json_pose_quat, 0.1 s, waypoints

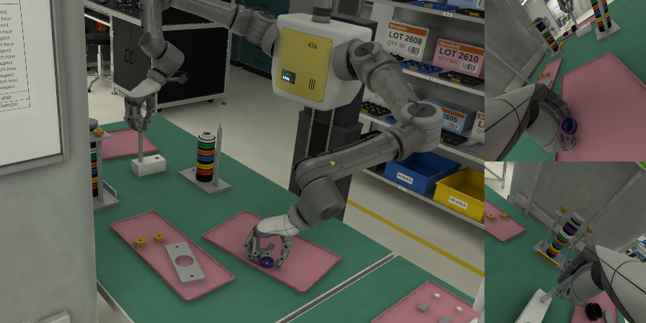R 641 -204 163, 0 0 -100, 100 -7 0, 6, tips 17 39 134, 26 61 135, 7 63 135, -11 44 71. L 680 391 22, 0 0 -100, -46 89 0, 39, tips 14 -23 134, 26 -79 135, 7 -79 135, -11 -44 71. Base. Camera 1483 1000 755, -67 -61 -43, -70 71 9
{"right": {"position": [0.641, -0.204, 0.163], "rotation": [0.001, 0.732, 0.681, 0.000], "gripper": 0.006, "thumb": [0.017, 0.039, 0.134], "index": [0.026, 0.061, 0.135], "middle": [0.007, 0.063, 0.135], "ring": [-0.011, 0.044, 0.071]}, "left": {"position": [0.680, 0.391, 0.022], "rotation": [0.001, 0.234, -0.972, 0.002], "gripper": 0.039, "thumb": [0.014, -0.023, 0.134], "index": [0.026, -0.079, 0.135], "middle": [0.007, -0.079, 0.135], "ring": [-0.011, -0.044, 0.071]}, "base": [0.000, 0.000, 0.000]}

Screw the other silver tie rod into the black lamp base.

{"right": {"position": [0.642, -0.203, 0.168], "gripper": 0.000, "thumb": [0.018, 0.053, 0.130], "index": [0.024, 0.055, 0.133], "middle": [0.007, 0.056, 0.133], "ring": [-0.011, 0.044, 0.069]}, "left": {"position": [0.680, 0.392, 0.022], "rotation": [-0.001, 0.239, -0.971, -0.001], "index": [0.026, -0.079, 0.136], "middle": [0.007, -0.078, 0.135], "ring": [-0.011, -0.044, 0.070]}}
